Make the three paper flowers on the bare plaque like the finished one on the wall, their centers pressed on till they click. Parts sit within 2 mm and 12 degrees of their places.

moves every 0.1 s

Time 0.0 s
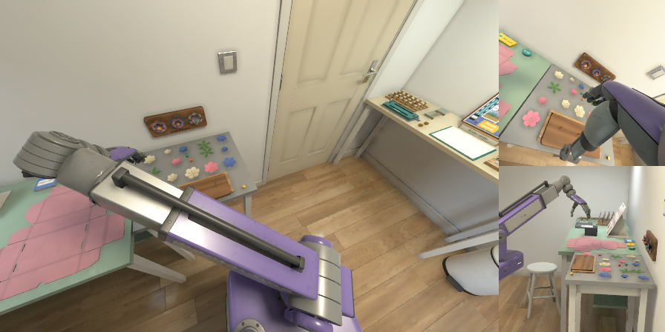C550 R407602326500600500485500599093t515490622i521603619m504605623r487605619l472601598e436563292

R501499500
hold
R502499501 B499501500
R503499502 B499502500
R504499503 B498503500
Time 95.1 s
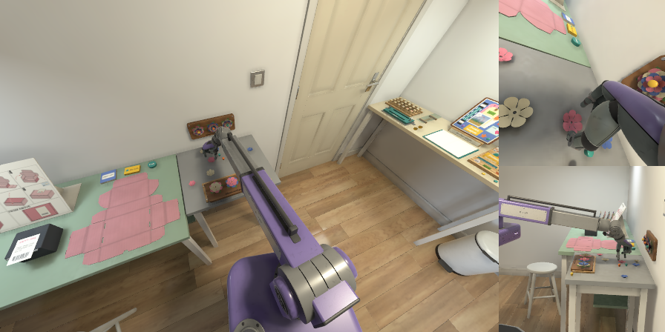C551 R441695424501600499405501531030t515513622i515582623m506536586r492531578l482532570e479640397

R500502500
R501499499501500501500
hold
hold
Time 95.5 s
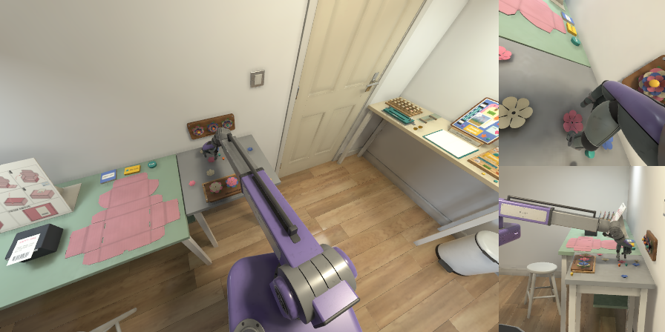C551 R441695424500600500405500531030t515513622i515582623m506536586r492531578l482532570e479641396

R501502500
R501505500
R501508500
R501509499i500498500
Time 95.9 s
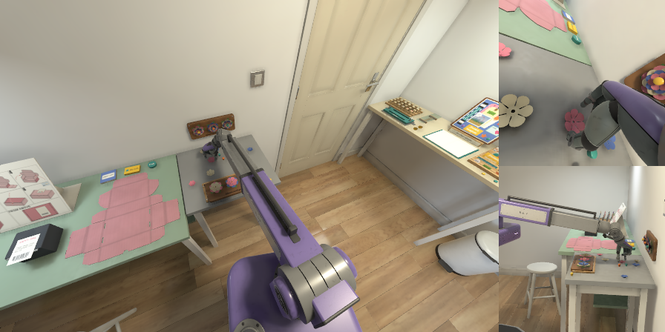C551 R441698425500600500405500531030t515513622i515582623m506536586r492531578l482532570e479643397

R501508499t500504500i500495500
R501506499t500507500i500492500
R501503500t499510500i499490500
R502501500t500508500i500489500
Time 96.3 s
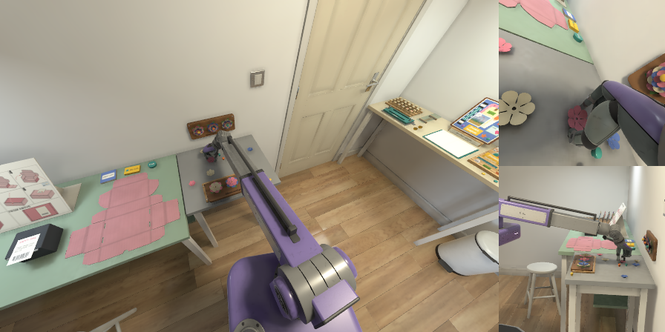C551 R441700425500600500405500531022t516518622i515574623m506536586r492531578l482532570e479645397

Rt500497500i500498500
Rt499497499m500500499r500500498l500500499
hold
R501499499m500500498r500500497l501500499
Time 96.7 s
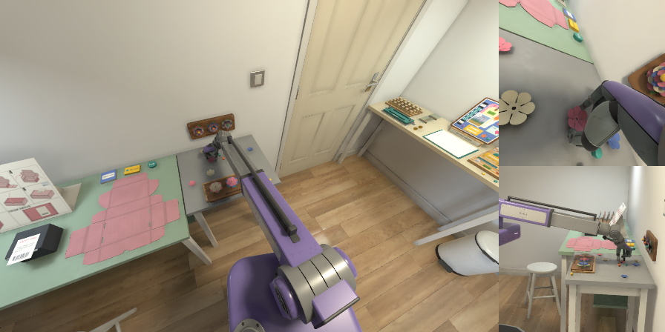C551 R441700425500600500405500531022t516517622i515573623m506536586r492531577l482532569e479646397

R501494499t499502500i500495500
R502486499
R505474497500497500500t500503500
R511466493500494500500
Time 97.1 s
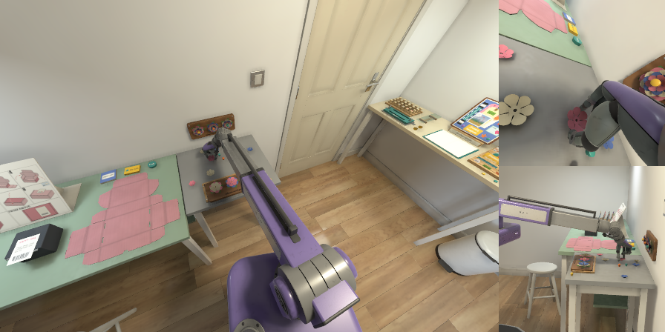C551 R442694424500600500404500529022t515516622i515570623m506536584r492531576l482532569e479642397

R522465485500490500500
R533471478500487500500
R541481472500485500500m500499500
R546490469499485500500
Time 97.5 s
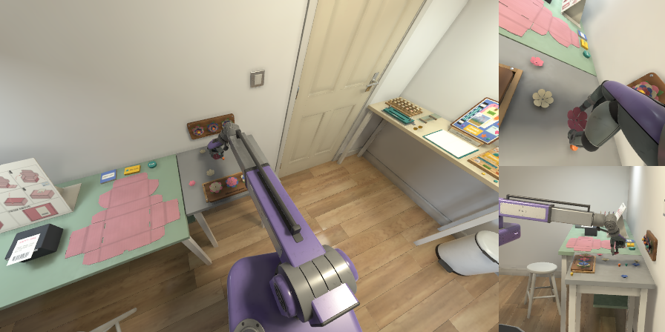C551 R455684415500600501401500512021t515516622i515570623m506535584r492531576l482532569e490632393

R547496467499484500500
R549498467499484500500
R548499467499484500500
R548500467499484500500
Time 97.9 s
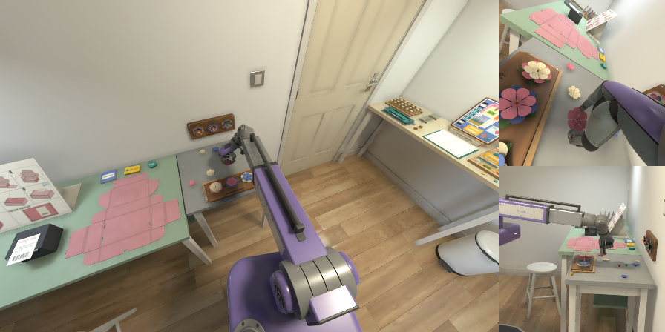C551 R473684403500600501400500491021t515516622i515570623m506535584r492531576l482532569e505631385

R549500467499484500500
R548500467499484499500
R544500470500485499500
R538500474500485499500
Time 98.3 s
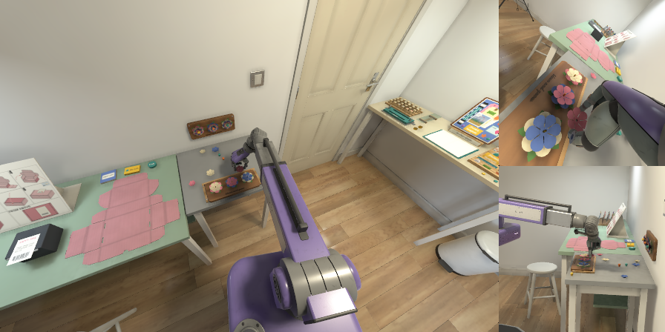C551 R490684391500600501404500470020t515517622i515570623m506535584r492531576l482532569e519631378

R528500481499489499500
R518500488499492499500
R509500494499496500500
hold
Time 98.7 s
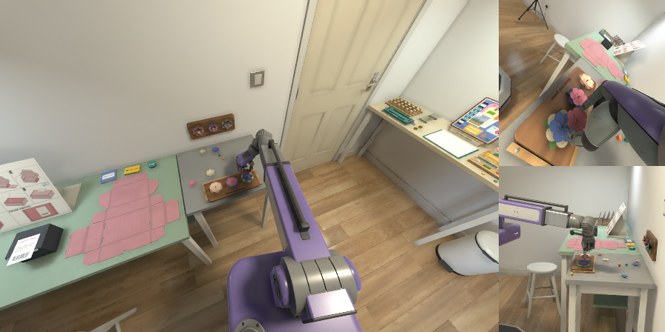C551 R497684386500600500408500461020t515517622i515569623m506535584r492531576l482532569e525631376

hold
hold
hold
R504503498
R507507497
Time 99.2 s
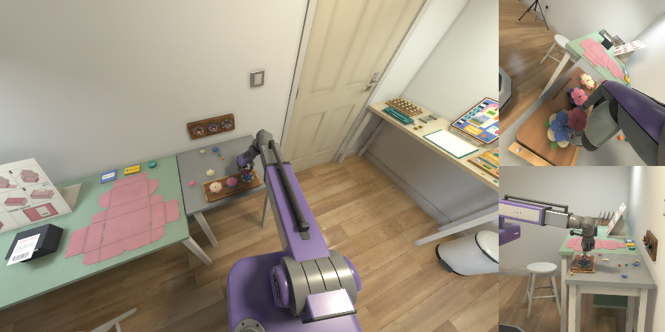C551 R497685386500600500408500461020t515517622i515569623m506535584r492531576l482532569e525631376

R508509498500501500500
R506508499
R503508499
R501508499
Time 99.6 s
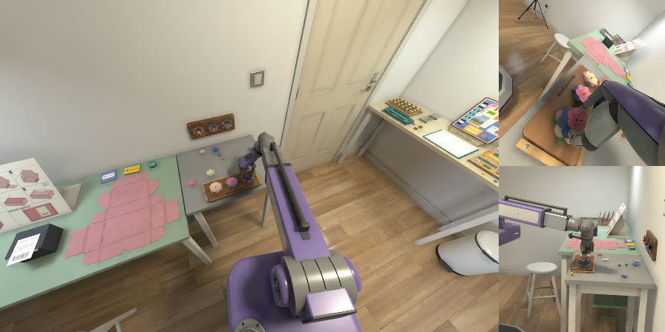C551 R499688386500600500407500462020t515517622i515569623m506535584r492531576l482532569e527634375

R501508499
R501506499
R501505499
R500504500
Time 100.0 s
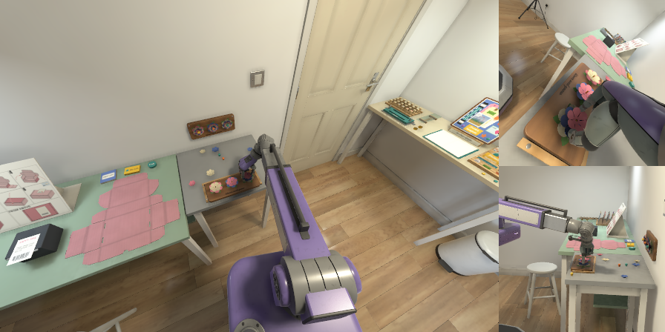C551 R499691386500600500407500462020t515517622i515569623m506535584r492531576l482532569e527637375

hold
hold
R501499499
hold
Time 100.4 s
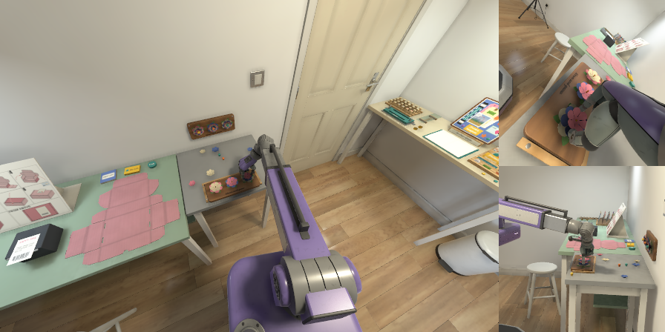C551 R499692386500600500407500462020t515517622i515569623m506535584r492531576l482532569e527638375

hold
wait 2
Rt500501500i500499500
Rt500499500i500501500r500500499
Rr500500499
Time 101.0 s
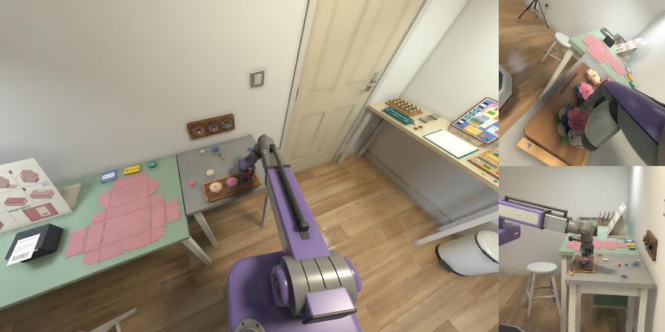C551 R499692386500600500407500462021t515516622i515570623m506535584r492531576l482532569e527638375

Rt500499500i500501500r499500500
Rt500499500i500501500r499500500
Rt500497500i500503500r501500500
R501498500t500494500i500508500r501500500
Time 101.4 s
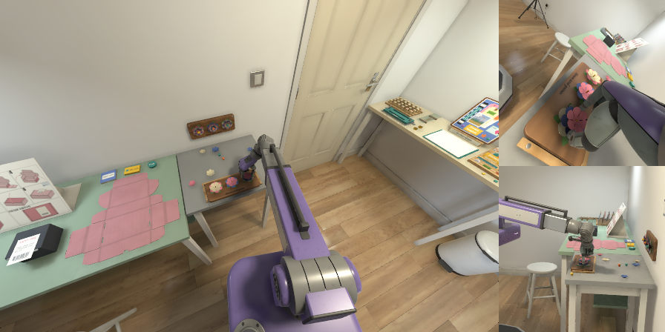C551 R499692386500600500407500462024t515514622i515572623m506535584r492531577l482532569e527638375

R500493500t500493500i500512500m500501501r500500501l500501501
R499489501500501500500t500496500i500509500m500501502l500501502
R492489509500504500500t501500500i500504500
R484491519500509500500t501502500
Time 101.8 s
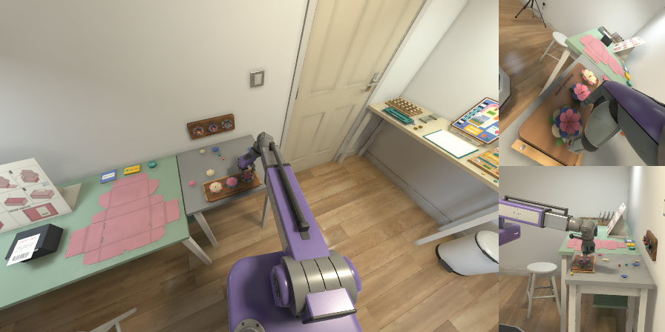C551 R497688388500600500406500465034t515509622i515582623m506536586r491531578l482532570e526635376

R476495528500514500500t500503500
R473497531500517500500t500503500
R471499533501519500500
R471499534501520500500t500502500
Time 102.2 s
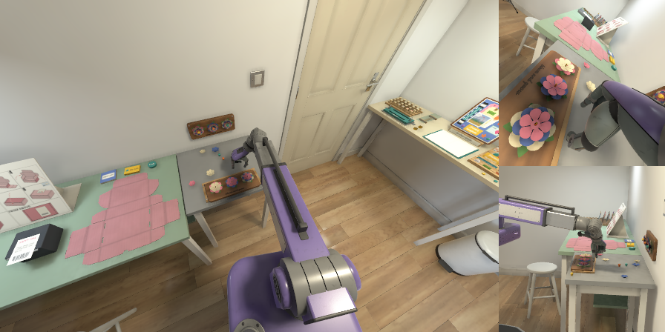C551 R486687400501600499401501488031t515512622i515582623m506536586r491531578l482532570e519634383

R470499534501521501500
R470499534501521501500
R471499534501521500500
R470499534501520500500
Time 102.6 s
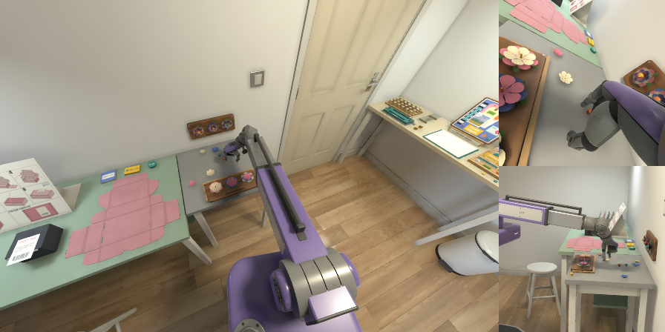C551 R475688414501600499401501516030t515513622i515582623m506536586r491531578l482532570e510634389

R471499534501520501500
R470499534501520501500
R471499534501521500500
R471500533501520500500
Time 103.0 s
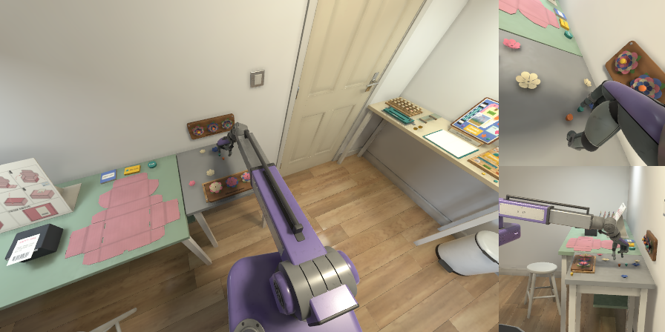C551 R463688428501600499409501542030t515513622i515582623m506536586r491531578l482532570e499634395

R471501534501521500500
R471503534501521500500
R472505532501521500500
R474508528502520500500
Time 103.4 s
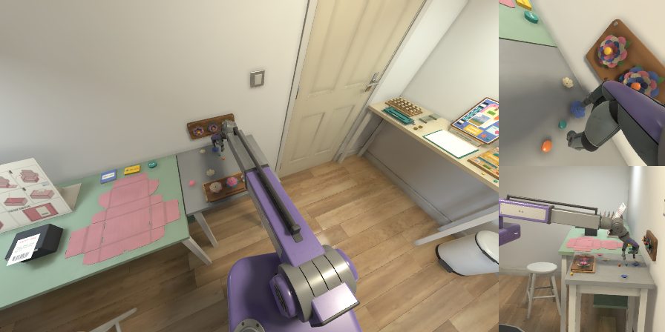C551 R452690441501600499424501565030t515513622i515582623m506536586r491531578l482532570e486636402

R478512522502519500500
R484514516501517501500
R490513512501513501500
R494510509501508500500
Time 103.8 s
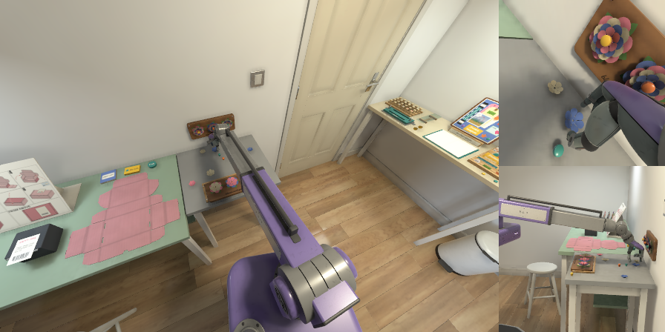C551 R445695447500600499439500579030t515513622i515582623m506536586r491531578l482532570e476641405

R498505506
hold
hold
hold
R501501499
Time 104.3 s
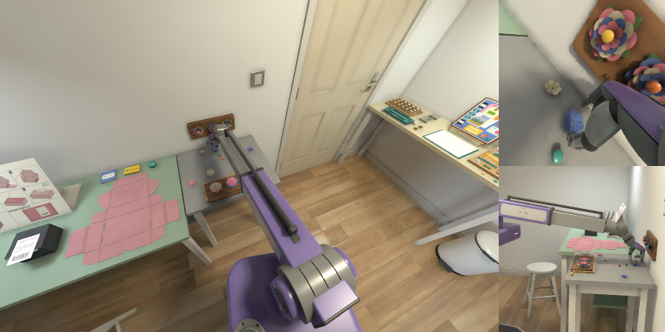C551 R445696449500600500440500580030t515513622i515582623m506536586r491531578l482532570e475642406

R501504499
R501506499
R502507499i500501500
R502506499t500504500i500498500
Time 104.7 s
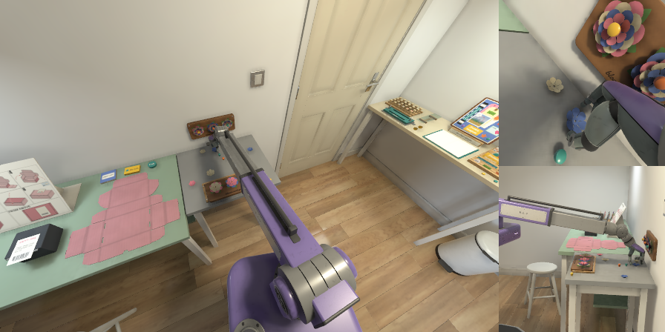C551 R445699448500600500440500580030t515514622i515582623m506536586r491531578l482532570e475644406

R501504499500501500500t500507500i500494500
R501502499t500510500i500491500
R501501499t500508500i500491500
Ri500492500
